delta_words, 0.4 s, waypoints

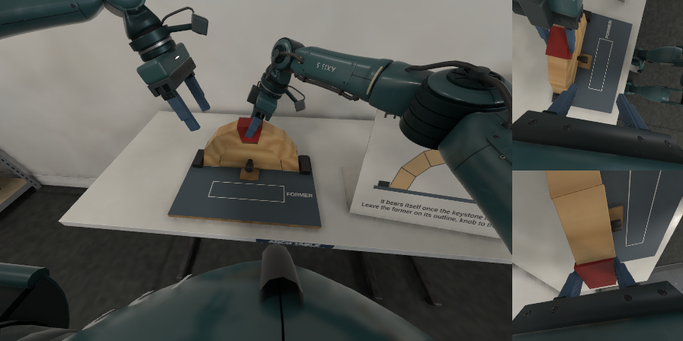R -16 307 475, -42 91 4, -8 1 -100, 49. L -125 203 367, 34 94 -2, -8 1 -100, 72. Base. Camera 453, 0 72 70, 100 0 0

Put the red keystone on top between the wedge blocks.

R tipaway 0 open 23 L right 0 B500500500
